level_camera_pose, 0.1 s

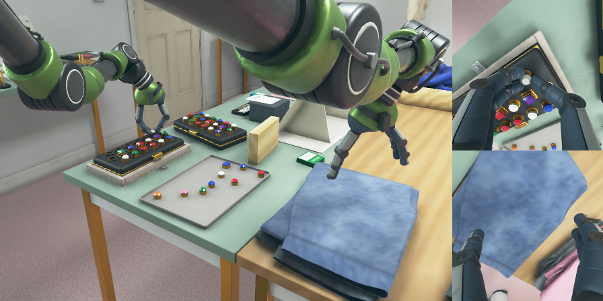R 281 343 670, 12 98 15, 97 -15 20, 126, tips 0 -75 146, 12 74 147, -12 74 147. L -232 437 1100, 1 100 1, 97 -1 25, 8, tips 0 13 145, 12 -13 147, -12 -12 146. Camera 503, 0 42 91, 100 1 0
R570586418512598515597485520126t500500500i500500500m500500500 L442609525501600501597499525008t500500500i500500500m500500500

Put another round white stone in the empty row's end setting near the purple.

L442609525501600501597499525012t500502500i500497500m500497500
